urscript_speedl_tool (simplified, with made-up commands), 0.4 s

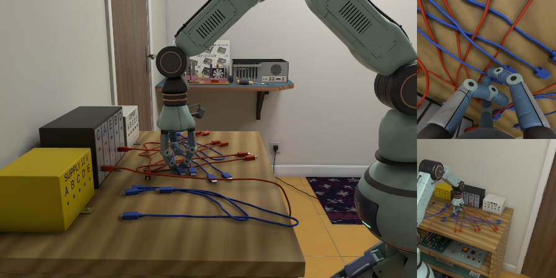R -80 323 952, 1 100 -2, 33 -2 -94, 16, tips 0 28 102, 9 5 148, -9 5 148. Base. Camera 1160, 0 26 96, 100 1 0

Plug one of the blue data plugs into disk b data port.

speedl(in_tool([0.000, 0.000, 0.000, 0.00, 0.00, 0.00]), a=5)
rq_move(254)
set_thumb([0.000, 0.000, -0.005])
set_index([-0.019, -0.007, -0.010])
set_middle([0.015, -0.005, -0.009])
set_base([0.000, 0.000, 0.000])
